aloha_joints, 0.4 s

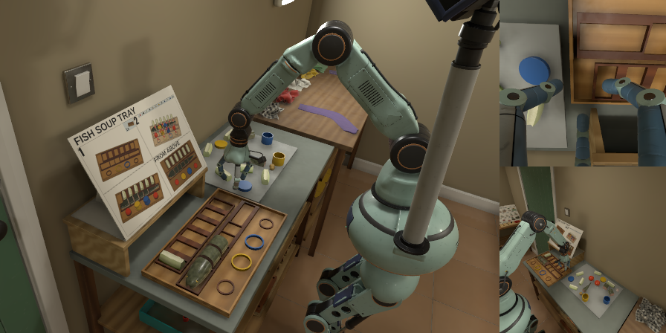R joints -8 37 103 -1 33 -52, 485 74 106, 1 1 -100, 49 87 1, 58, tips 0 -37 147, 32 18 146, -32 18 147. Torso joints 291. Base. Camera 90 1057 885, 27 -78 -56, -91 -40 11
[-0.143, 0.643, 1.792, -0.020, 0.583, -0.901, 0.41, 0.000, -0.037, 0.147, 0.032, 0.018, 0.146, -0.032, 0.018, 0.147, 0.291, 0.000, 0.000, 0.000]

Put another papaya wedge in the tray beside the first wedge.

[0.017, 0.791, 1.501, 0.002, 0.720, -1.185, 0.41, 0.000, -0.037, 0.147, 0.032, 0.018, 0.146, -0.032, 0.018, 0.147, 0.291, 0.000, 0.000, 0.000]
